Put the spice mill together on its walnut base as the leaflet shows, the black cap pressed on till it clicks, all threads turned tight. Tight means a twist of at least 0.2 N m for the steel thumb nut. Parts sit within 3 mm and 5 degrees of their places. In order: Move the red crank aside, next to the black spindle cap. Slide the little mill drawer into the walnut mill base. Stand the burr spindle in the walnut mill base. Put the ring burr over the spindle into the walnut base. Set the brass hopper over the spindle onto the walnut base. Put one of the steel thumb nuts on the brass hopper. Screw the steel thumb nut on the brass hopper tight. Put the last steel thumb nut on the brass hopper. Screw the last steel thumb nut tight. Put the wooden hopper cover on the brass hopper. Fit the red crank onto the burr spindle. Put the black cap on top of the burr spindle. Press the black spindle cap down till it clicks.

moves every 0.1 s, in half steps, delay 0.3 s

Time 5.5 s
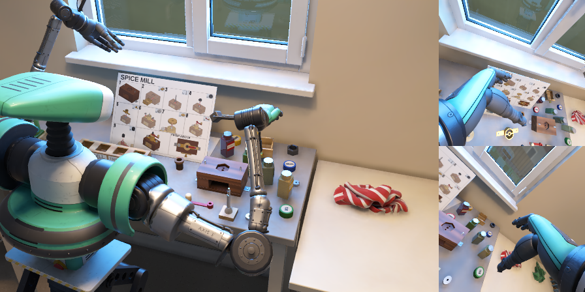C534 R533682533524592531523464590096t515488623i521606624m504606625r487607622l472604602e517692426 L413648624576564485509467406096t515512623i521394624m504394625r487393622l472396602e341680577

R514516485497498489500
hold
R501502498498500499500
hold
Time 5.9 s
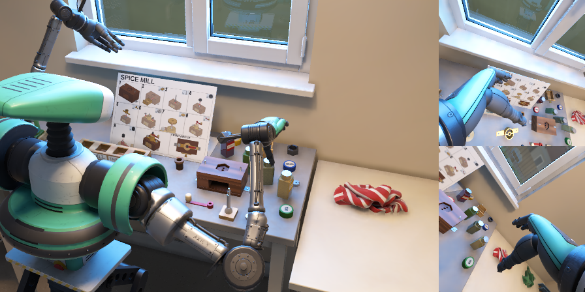C534 R539688528535589529512465593096t515488623i521606624m504606625r487607622l472604602e512699421 L413648624576564485509467406096t515512623i521394624m504394625r487393622l472396602e341680577

hold
hold
Rm500498500
Ri498500500m500481499r500489501l500498501
Ri496500500m500456485r500458494l502476507
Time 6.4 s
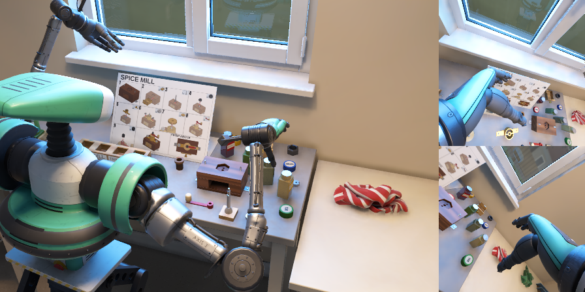C534 R539689527536589528512466593096t515488623i521606624m504606625r487607622l472604602e512700421 L413648624576564485509467406096t515512623i521394624m504394625r487393622l472396602e341680577

Ri495500500m502445462r502437467l506446496
Rm502459456r503449447l507439468
Ri498500500m502482469r502477457l505461455
Rl501489465
Rm500499494r500500496l500501484
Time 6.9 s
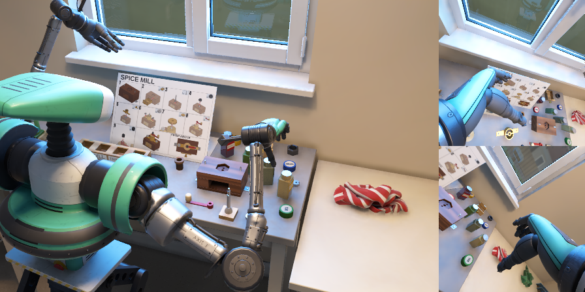C534 R539689527536589528512466593080t515488623i517606624m504561609r488563613l474577609e512700421 L413648624576564485509467406096t515512623i521394624m504394625r487393622l472396602e341680577

Ri500499500m500500495r500501495
R490504502498498504500t500506501i500494501l501500497 L494496499504500505500
R477512506497496510500t500511501i500489501 L486490497511502514500e481474497
R461530511496494521500t500512501i500485501r500500499 L473494495519508528500e471466494
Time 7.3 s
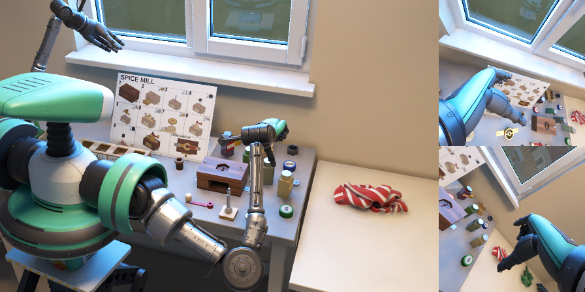C534 R539689527536589528512466593072t515488623i516605624m506543578r490540571l478539563e512700421 L413648624576564485509467406096t515512623i521394624m504394625r487393622l472396602e341680577

R445552515493492530500t500513500i500486500 L459506492527512539500e460470491
R436574519490490537500t500513500i500487500 L448522491535514545500e445480485
R433584522488490545500t500513500i500487500 L442534490539516547500e436492481
R435588521485490551500t500513500i500488500 L437542490540518545500e430508475
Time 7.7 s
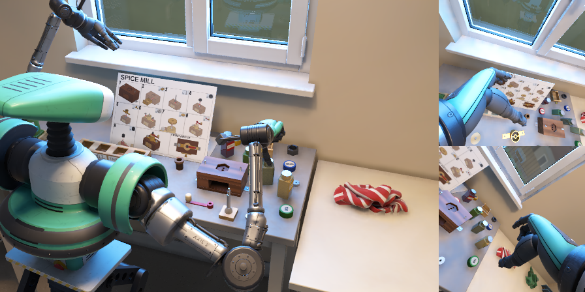C534 R535691528529592528512468594056t515498624i516594625m506543574r490540566l479539560e512699421 L410648623569571488510475404096t515512623i521394624m504394625r487393622l472396602e338676577

R440588521482490552500t500511500i500489500 L436550489540520545500e420522468
R445582519483490550500t500509500i500496500 L429558488541524543500
R453574516485490546500t500503500 L423564488542526542500
R465560511487492538500t501508499i501489498m500500499r500500499l500501499 L416570488540528536500
